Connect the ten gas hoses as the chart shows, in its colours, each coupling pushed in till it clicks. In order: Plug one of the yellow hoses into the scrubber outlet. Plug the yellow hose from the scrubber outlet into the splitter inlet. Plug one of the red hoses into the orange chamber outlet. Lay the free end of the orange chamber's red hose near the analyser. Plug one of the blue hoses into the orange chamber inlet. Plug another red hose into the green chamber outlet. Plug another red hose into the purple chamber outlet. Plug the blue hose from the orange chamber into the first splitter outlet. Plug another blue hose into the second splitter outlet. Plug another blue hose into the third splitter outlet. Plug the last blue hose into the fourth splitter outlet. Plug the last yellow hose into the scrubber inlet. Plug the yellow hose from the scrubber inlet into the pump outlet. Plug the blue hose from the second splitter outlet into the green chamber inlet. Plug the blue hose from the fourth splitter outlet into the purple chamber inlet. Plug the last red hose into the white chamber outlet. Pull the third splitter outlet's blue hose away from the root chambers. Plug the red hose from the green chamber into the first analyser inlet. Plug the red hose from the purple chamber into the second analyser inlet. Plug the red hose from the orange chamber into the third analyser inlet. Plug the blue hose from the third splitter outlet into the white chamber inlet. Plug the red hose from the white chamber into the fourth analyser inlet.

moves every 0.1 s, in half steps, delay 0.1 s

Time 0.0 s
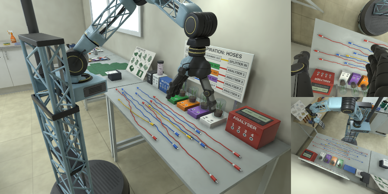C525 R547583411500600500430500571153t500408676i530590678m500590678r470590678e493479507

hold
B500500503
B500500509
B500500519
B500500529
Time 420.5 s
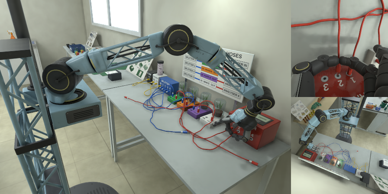C525 R619655448483594530447466578000t500487658i530595676m500508661r470595676e532530436

R506506507
R504506506
R504504506
R504504506
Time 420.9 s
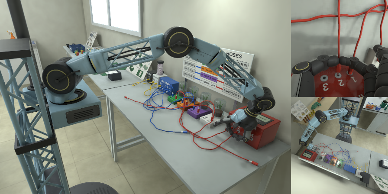C525 R620657450483594530447466578000t500487658i530595676m500508661r470595676e533531437

R502504505
R503504503
R503504503
R503504503
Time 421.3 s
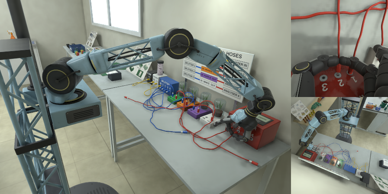C525 R621658451483594530447466578000t500487658i530595676m500508661r470595676e533533437

R500498500
hold
R498498499
hold
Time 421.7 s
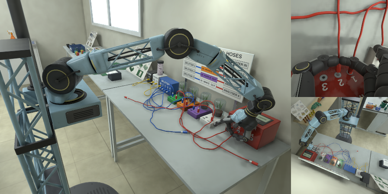C525 R621657451483594530447466578000t500487658i530595676m500508661r470595676e533533437

hold
hold
R502492501
R503486503
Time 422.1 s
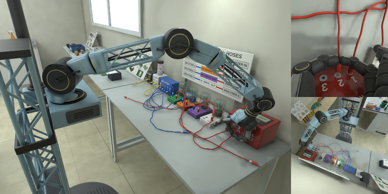C525 R621657451483594530447466578000t500487658i530595676m500508661r470595676e533532437

R505486504
R509490506501500498500
R510492506
Rt500513492m500480487r500499500
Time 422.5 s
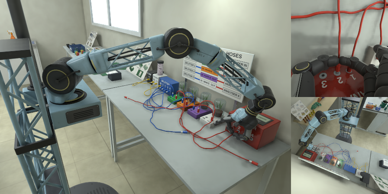C525 R621656451483594530447466578000t500487659i530595676m500508661r470595676e533532437

hold
hold
R507494505
R509492510
R513492512
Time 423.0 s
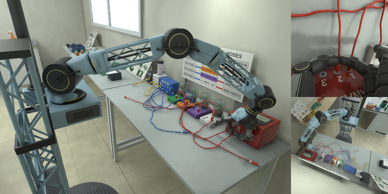C525 R622655451483594530447466578000t500487659i530595676m500508661r470594676e533533437

R514492512
R518494514
R520494515
hold
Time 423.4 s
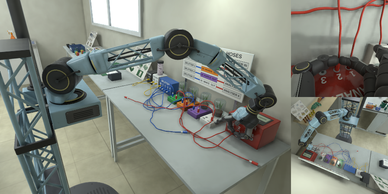C525 R623655452483594530447466578000t500486659i530595676m500508661r470595676e534534437

hold
hold
R507496505
R501500498m500480486
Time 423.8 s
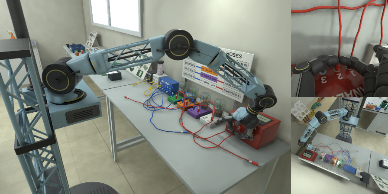C525 R623655452484594530447466578000t500486659i530595676m500508661r470595676e533533437

R499500497t500509493i500507497m500487490r500507497
Rt500499497i500520489m500501496r500510495
Rt500493499i500522486m500511499r500525484
Rt500492499i500520486m500512500r500522485
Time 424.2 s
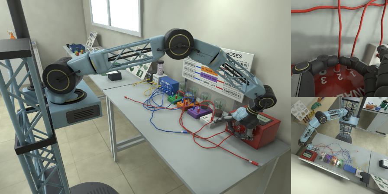C525 R623655452484594530447466577002t500485658i530612667m500510659r470606670e533533437

R500498500t500492500i500513490m500511501r500519486
Rt500496500m500505501r500512490
R500500500m500501500r500505496
Rr500501500
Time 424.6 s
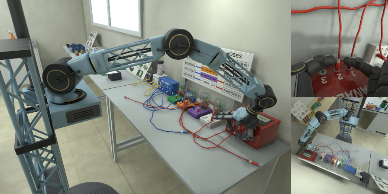C525 R623655452484594530447466578019t500478658i530625657m500520660r470627655e533533437

hold
Rr500498502
Rr500502498
Rr500500499
R498496499
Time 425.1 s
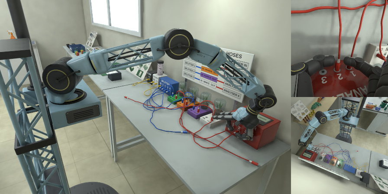C525 R623655452484594530447466578019t500478658i530625657m500520660r470625656e533533437

R499480491r500501499
R499460482r500502498
R489444470497506501500
R473438461495516507500r500504496
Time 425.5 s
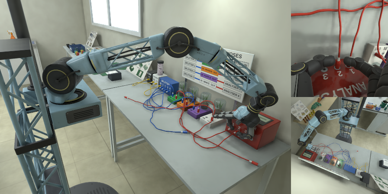C525 R623650449484594530447466578019t500478658i530625657m500520660r470622660e532527435

R447446450490534513500
R424460441484548517500t500499500m500502500e466416510
R412468436481556520500e462418519
R411470438481560520500e462426519
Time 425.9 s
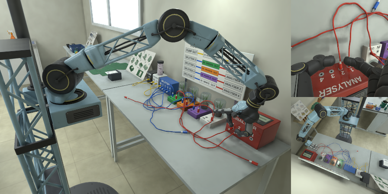C525 R610640438483595527474470592020t500477658i530625657m500521660r470622660e524509436

R411472436481562520500t500499500e461432517
R410472435482562518500e463438517
R412470434482560517500
R423472428481562514500
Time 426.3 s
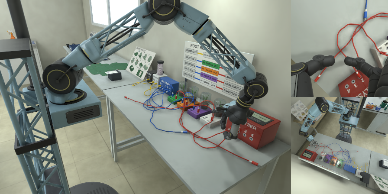C525 R591634425482596522521482596022t500477658i530625657m500522660r470622660e515495439

R457478414481562510500
R495488405481562503500
R541502409479560498500e519526506
R573518426476556495500
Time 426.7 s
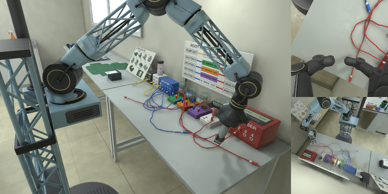C525 R585630406487598517563495577022t500477658i530625657m500522660r470622660e514493439

R597536473478550491500
R605552512479546489500
R608558537479542487500
R606562547480540485500e539588570
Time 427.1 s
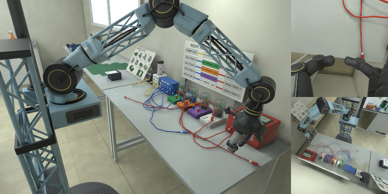C525 R605638401496600505587501549022t500476658i530625657m500522660r470622660e523508447

R600562547483538482500e534588566
R589564542485534483500
R556560527492520488500
R524552514
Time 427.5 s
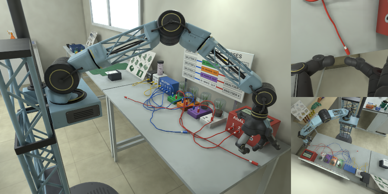C525 R625651409505600493597497524022t500476658i530625657m500522660r470622660e530526457

R506530502
hold
hold
hold
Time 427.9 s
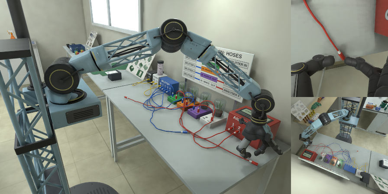C525 R626656410507600493597495524022t500476658i530625657m500522660r470622660e531529457

hold
R499506502500496500500
R499510502500494500500
R499512502500492500500
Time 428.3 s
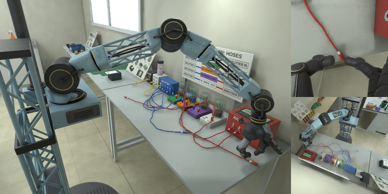C525 R626657410507599493597495526022t500476658i530625657m500522660r470622660e531529457

R499510502500492500500
R500510500500492500500
R500510500500492500500
R500510500500492500500
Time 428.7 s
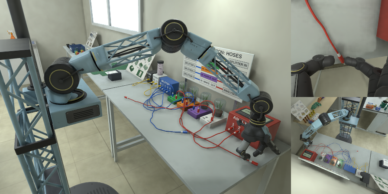C525 R626659410507599493595495531022t500476658i530625657m500522660r470622660e531530456

R497510501500492500500
R497510501500494500500
R500510500500496500500
R500510500
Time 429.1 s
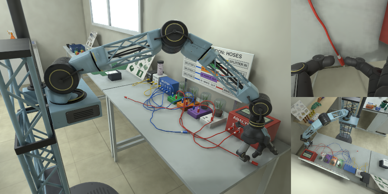C525 R626661411508600494593495536022t500476658i530625657m500522660r470622660e531530455

R500510500i500502498
R500510500
R500508500
R500508500i500500499
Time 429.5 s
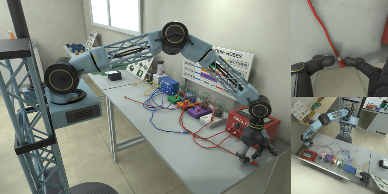C525 R626663410508600494593495536022t500476658i530625657m500522660r470622660e532532455

R500506500
R500506500
R500504500i500503498
R500504500i500503497
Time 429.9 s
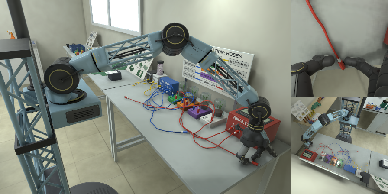C525 R626665410508600494593495536022t500476658i530621661m500522660r470622660e532533454

R499506502i500504496
R499506502i500502498
R500506500
R500500500
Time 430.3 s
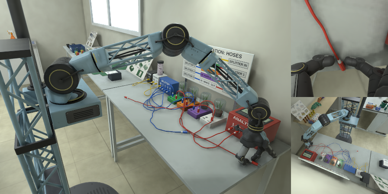C525 R626666410508600494593495536022t500477657i530624657m500522660r470622660e532533454

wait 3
Rt500499501
hold
hold
R500500500
Rt500503501m500496500r500503497
Rt500505500m500495500
Rm500495500
